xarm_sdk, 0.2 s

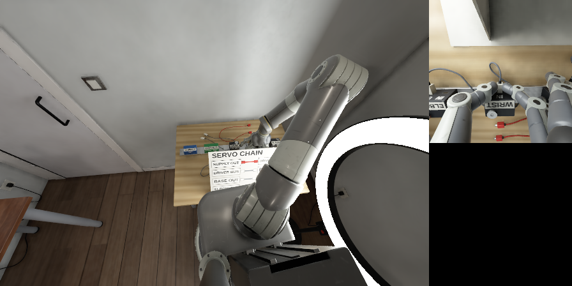R 466 -222 43, 2 0 -100, 17 99 0, 7, tips 0 -18 175, 30 99 175, 0 13 178, -30 94 176. Base. Camera 7 143 940, 52 -10 -85, -19 -98 0
arm.set_servo_cartesian([466.5, -222.4, 42.7, 179.9, 1.4, 170.3])
arm.set_gripper_position(40)
arm.move_thumb(0.0, -17.5, 175.5)
arm.move_index(30.3, 99.1, 175.0)
arm.move_middle(0.0, 12.9, 177.7)
arm.move_ring(-30.3, 94.0, 176.0)
base.move(0.0, 0.0, 0.0)

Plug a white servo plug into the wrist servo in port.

arm.set_servo_cartesian([465.6, -222.3, 41.6, 179.8, 1.7, 170.4])
arm.set_gripper_position(0)
arm.move_thumb(0.0, 2.3, 166.6)
arm.move_index(30.3, 99.0, 175.1)
arm.move_middle(0.0, -16.1, 162.8)
arm.move_ring(-30.3, 94.1, 175.9)
base.move(0.1, 0.0, 0.0)
